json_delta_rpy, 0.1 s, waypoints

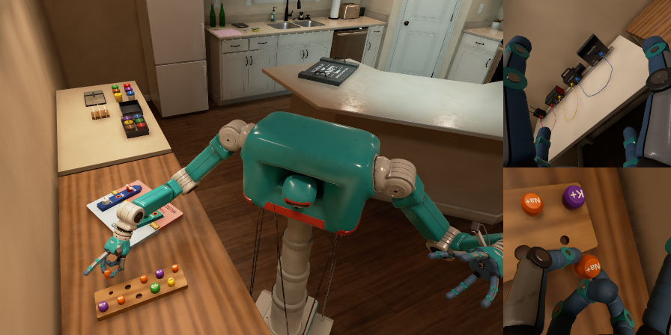R 513 -503 948, 64 -5 -77, -8 -100 -1, 20, tips 0 -17 123, 94 0 110, 0 17 123, 17 0 79. L 290 462 1253, 75 -65 -14, -66 -75 -3, 126, tips 0 73 123, 73 0 123, 0 -73 123, -73 0 123. Base. Camera 962 237 1904, -74 -35 -57, -45 89 3

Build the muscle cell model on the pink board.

{"right": {"position": {"x": -71.5, "y": -58.2, "z": 0.0}, "rotation": {"roll": 0.0, "pitch": 0.1, "yaw": -12.7}, "grip": 0.05, "thumb": {"thumb_x": 0.0, "thumb_y": 4.1, "thumb_z": -1.3}, "index": {"index_x": 0.0, "index_y": 0.0, "index_z": -0.1}, "middle": {"middle_x": 0.0, "middle_y": -5.7, "middle_z": -2.3}, "ring": {"ring_x": -0.1, "ring_y": 0.0, "ring_z": 0.9}}, "left": {"position": {"x": -0.6, "y": 0.1, "z": -0.1}}, "base": {"forward": -0.1, "left": 0.0, "turn_left": 0.0}}
